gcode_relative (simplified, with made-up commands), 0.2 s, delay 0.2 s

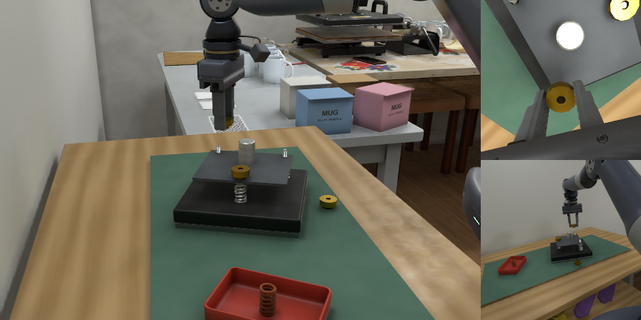R 663 107 162, -1 -1 -100, 16 99 -1, 31. Base. Camera 465 999 444, 17 -91 -37, -98 -18 0

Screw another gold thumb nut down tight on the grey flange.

G91 G1 X0.7 Y-0.5 Z-0.3 A0.1 B-0.1 C0.3 S0.0
